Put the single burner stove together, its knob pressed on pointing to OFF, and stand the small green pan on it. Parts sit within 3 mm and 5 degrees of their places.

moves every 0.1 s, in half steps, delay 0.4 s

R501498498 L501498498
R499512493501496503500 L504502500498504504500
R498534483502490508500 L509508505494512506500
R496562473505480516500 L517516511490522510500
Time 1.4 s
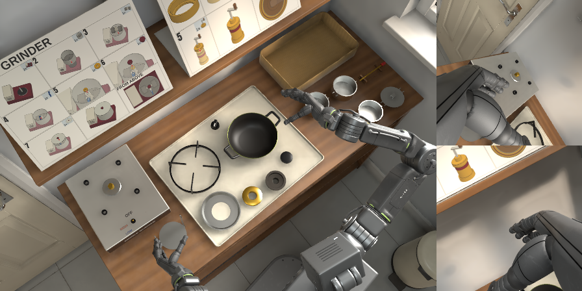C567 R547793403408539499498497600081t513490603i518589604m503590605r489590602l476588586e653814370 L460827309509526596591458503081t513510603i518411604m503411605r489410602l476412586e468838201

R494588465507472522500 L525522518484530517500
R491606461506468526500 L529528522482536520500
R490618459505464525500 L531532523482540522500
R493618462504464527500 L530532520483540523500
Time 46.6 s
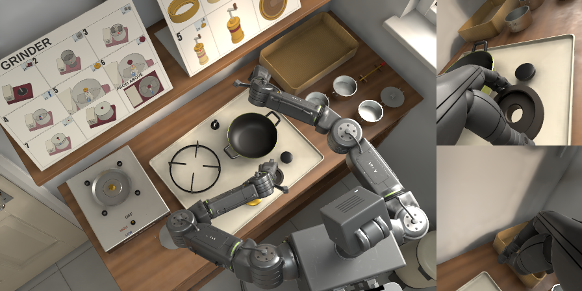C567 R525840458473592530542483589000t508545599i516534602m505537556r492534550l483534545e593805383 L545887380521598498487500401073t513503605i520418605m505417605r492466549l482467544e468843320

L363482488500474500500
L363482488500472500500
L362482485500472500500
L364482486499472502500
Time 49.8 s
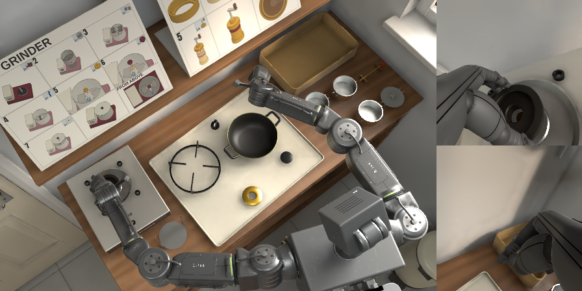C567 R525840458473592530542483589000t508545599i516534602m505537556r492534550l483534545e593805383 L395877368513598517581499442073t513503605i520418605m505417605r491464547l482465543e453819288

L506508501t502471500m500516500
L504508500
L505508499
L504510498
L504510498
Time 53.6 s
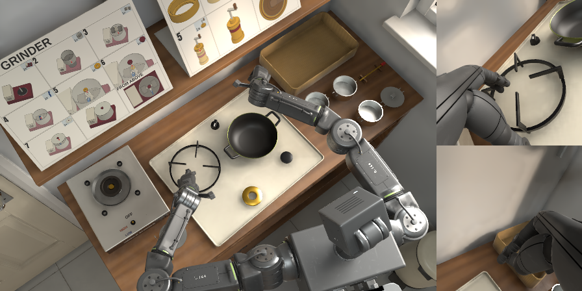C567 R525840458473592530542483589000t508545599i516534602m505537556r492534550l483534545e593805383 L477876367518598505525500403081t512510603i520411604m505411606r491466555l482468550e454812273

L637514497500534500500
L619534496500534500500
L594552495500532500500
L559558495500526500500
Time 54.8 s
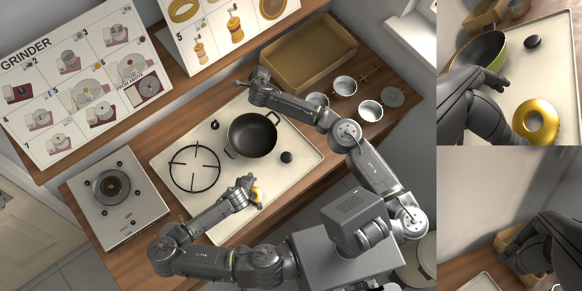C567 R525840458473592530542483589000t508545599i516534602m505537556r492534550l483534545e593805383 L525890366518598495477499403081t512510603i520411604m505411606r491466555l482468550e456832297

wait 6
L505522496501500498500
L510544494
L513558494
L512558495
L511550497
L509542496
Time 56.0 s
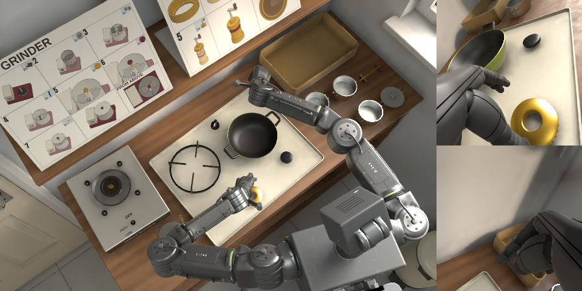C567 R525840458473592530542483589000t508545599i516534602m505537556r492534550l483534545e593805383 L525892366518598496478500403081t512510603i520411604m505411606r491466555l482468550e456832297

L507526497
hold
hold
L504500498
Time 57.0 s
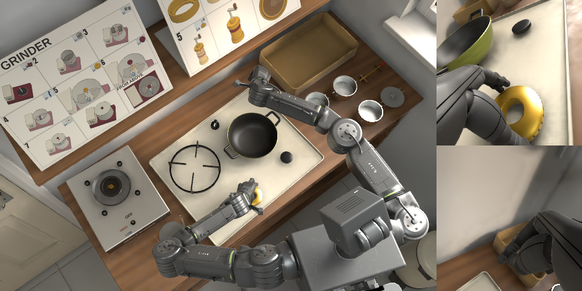C567 R525840458473592530542483589000t508545599i516534602m505537556r492534550l483534545e593805383 L528904365519598496478500403081t512510603i520411604m505410605r491466555l482468550e459839298

hold
Lt500493501i500506501m500503499
Lt500490501i500508501m500505500
Li500507501m500505500
Li500505500m500506500
Lt500500501i500500501
Lt500497500i500502500m500501500
Lt500486501i499506501m500504501
Lt501476500i499511501m499508501r500500498l501499498
Lt501471499i499514501m499513500
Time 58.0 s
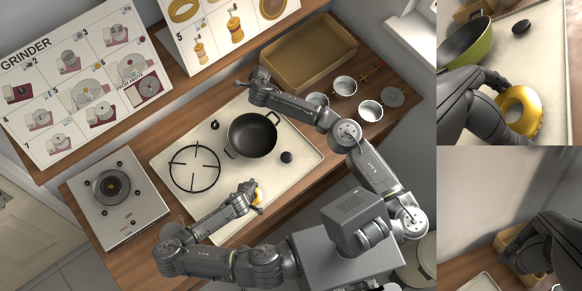C567 R525840458473592530542483589000t508545599i516534602m505537556r492534550l483534545e593805383 L528904365519598496477500403075t513504604i520417605m506416605r491466555l482468550e459839298

L503496499r500500498
L503488499i499515502m500514500r500500498l500500498
L501472498500498500500r500500498e492482505
L498452499501494498500r500500498l500500498
L485426498500486500500
L466408498500476500500i499515501r500500498l501499498
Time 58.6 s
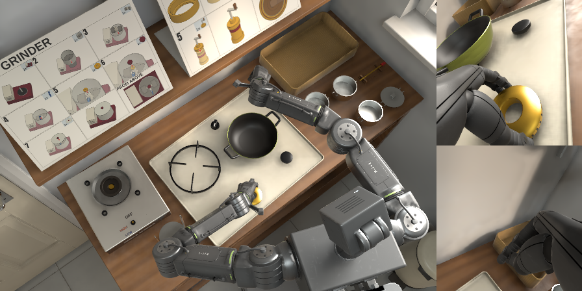C567 R525840458473592530542483589000t508545599i516534602m505537556r492534550l483534545e593805383 L528904365518598496477500403071t512501604i520417605m505416605r491466553l482467548e459839298

L431418499500470500500
L397442501500468500500
L373464502500468500500m500513500r500499498l500500499
L363474500500468500500
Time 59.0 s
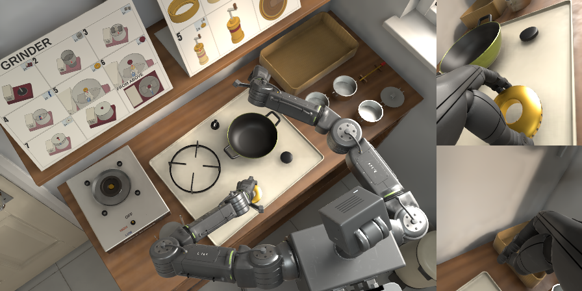C567 R525841458473592530542483589000t508545599i516534602m505537556r492534550l483534545e593805383 L526896365519598497482500402071t512501604i520418606m505416605r492466551l482467545e458836297

L362476502500468500500
L362476502500468500500
L362476502499468502500
L362476502501468503500
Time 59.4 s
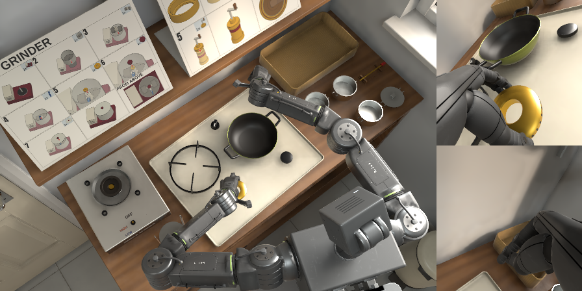C567 R525840458473592530542483589000t508545599i516534602m505537556r492534550l483534545e593805383 L509886366520598500501500400071t512501604i520418605m505416605r492465549l482466544e454825288

L362474502501468503500
L362474502502468501500
L363476500500468500500
L365476501500468500500
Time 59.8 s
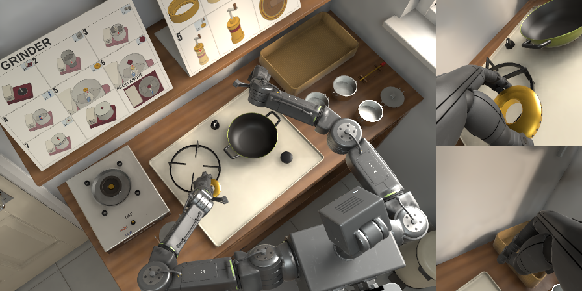C567 R525840458473592530542483589000t508545599i516534602m505537556r492534550l483534545e593805383 L485883366520598503519499402071t512501604i520418605m505416605r492465548l482466544e453816277

L363476500499468502500
L363474500501468503500
L365474501501468503500
L365474501501468503500
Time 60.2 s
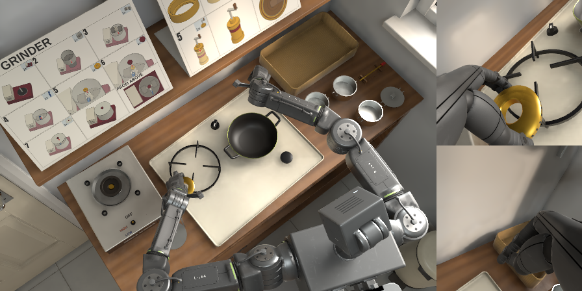C567 R525840458473592530542483589000t508545599i516534602m505537556r492534550l483534545e593805383 L461879367519598507537500407071t512501604i520418605m505416605r492465548l482466544e454812271

L363474503499468502500
L363476503499468502500
L363476503499468502500
L367478500501468503500
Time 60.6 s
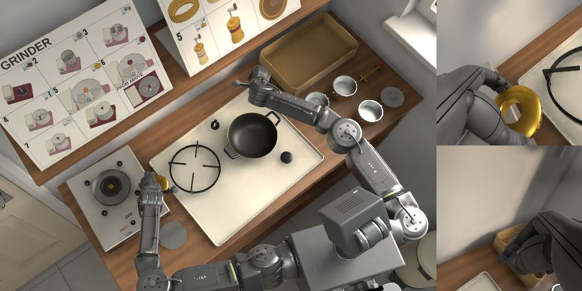C567 R525840458473592530542483589000t508545599i516534602m505537556r492534550l483534545e593805383 L437876367517598510554500416071t512501604i520418605m505416605r492465548l482466544e454811271

L374488500501468503500e495522562
L392502501501468503500t503473499r500499499l500499499
L427522501499474502500
L465536500499482502500
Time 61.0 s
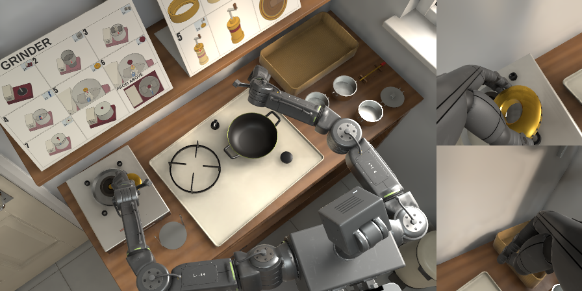C567 R525840458473592530542483589000t508545599i516534602m505537556r492534550l483534545e593805383 L413872368515598513568499427071t512501604i520418605m505416605r492465548l482466543e453814276

L491532499
hold
L505504499501498503500
hold
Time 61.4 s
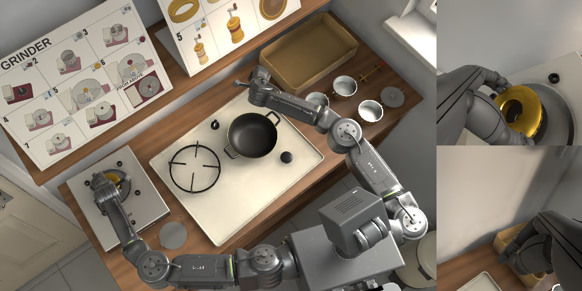C567 R525841458473592530542483589000t508545599i516534602m505537556r492534550l483534545e593805383 L396874368513598515579499439071t513501605i520418605m505417605r492464547l482465543e453817286

hold
hold
hold
Lt501472498
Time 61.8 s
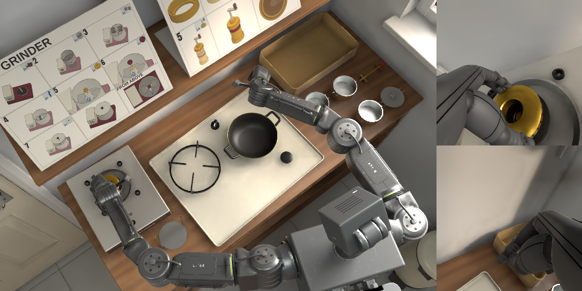C567 R525840458473592530542483589000t508545599i516534602m505537556r492534550l483534545e593805383 L395877369512598516581500441071t513501605i520418605m505417605r492464547l482465543e453819288

hold
L507494497
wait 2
L504494498
hold
Lt500473499
hold
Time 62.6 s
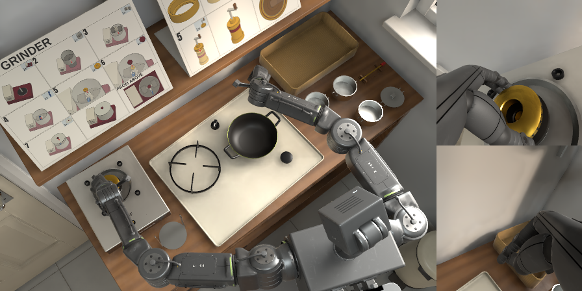C567 R525841458473592530542483589000t508545599i516534602m505537556r492534550l483534545e593805383 L396877368511598516581500442071t513501604i520418605m505417605r492464547l482465543e453819287

L505496499
L507500500
L507504500
L505506499
L505506499
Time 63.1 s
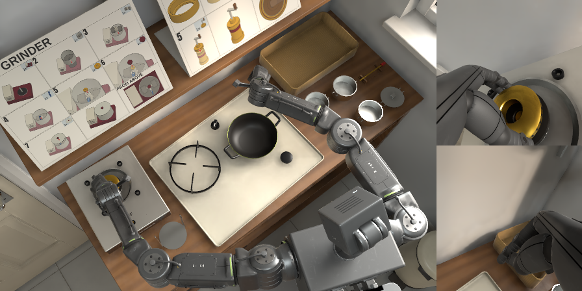C567 R525841458473592530542483589000t508545599i516534602m505537556r492534550l483534545e593805383 L396877368511598516581500442071t512501604i520418605m505417605r492464547l482465543e453819287

L504506498
L504506498
L504502498
hold
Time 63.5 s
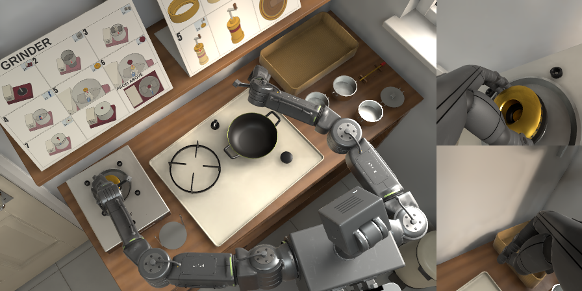C567 R525840458473592530542483589000t508545599i516534602m505537556r492534550l483534545e593805383 L396879369511598516581500442071t512501604i520418605m505417605r492464547l482465543e453819287

hold
Lt501486501i499507501m500507500
L504496498t500501500i500501500m500501500
L504494498i500499500m500499500
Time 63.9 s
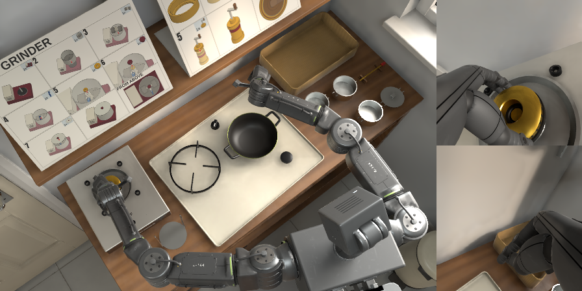C567 R525840458473592530542483589000t508545599i516534602m505537556r492534550l483534545e593805383 L396880369511598516581500442071t512501604i520418605m506417605r492464547l482465543e453820288

L504490498t500501500i500498500m500498500
L502476497t500501500i500498500m500498500
L500462496t500502500i500498500m500497500
L500448493t501507499i500495499m500496500r500500502l500501503
L500444493r500501503
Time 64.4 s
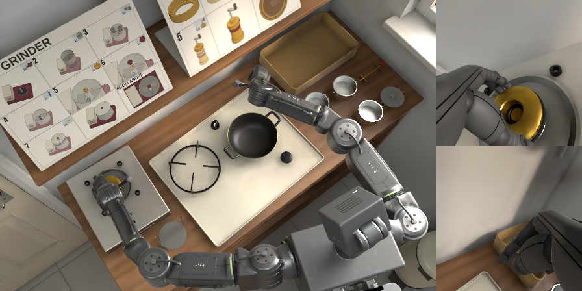C567 R525841458473592530542483589000t508545599i516534602m505537556r492534550l483534545e593805383 L396880369511598516581500442075t511503604i520417605m506416605r492464547l482465543e453820288

L500450493r500502506l500501505
L500460493l500501503
L502476497r500500503l500500502
Lr500500502l500500501
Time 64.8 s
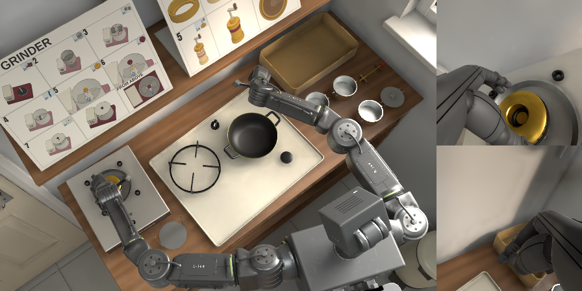C567 R525840458473592530542483589000t508545599i516534602m505537556r492534550l483534545e593805383 L396875368511598516581500442081t512506604i520413605m506412605r492464548l482465543e453818287

Lr500500502l500500501
Ll500500501
Ll501501502
hold
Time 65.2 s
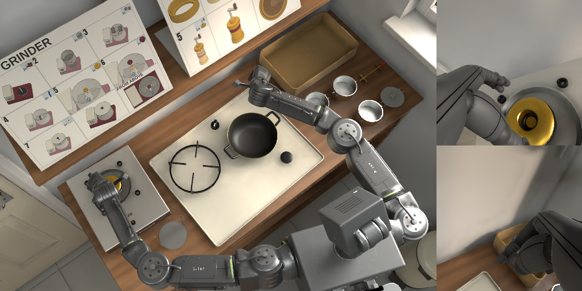C567 R525840458473592530542483589000t508545599i516534602m505537556r492534550l483534545e593805383 L395868367511598516581500442081t512511603i520410604m506410605r492466553l482467548e453816285

hold
B502493506
B507480518
L507494500 B513466532
B517456542
B518452544
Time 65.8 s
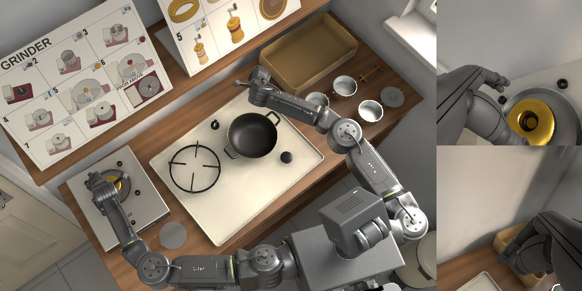C567 R525840458473592530542483589000t508545599i516534602m505537556r492534550l483534545e593805383 L395868367511598516581500442081t512511603i520410604m506410605r492466555l482468550e453816285

B517456541
B513466532
B507481518
L494504492
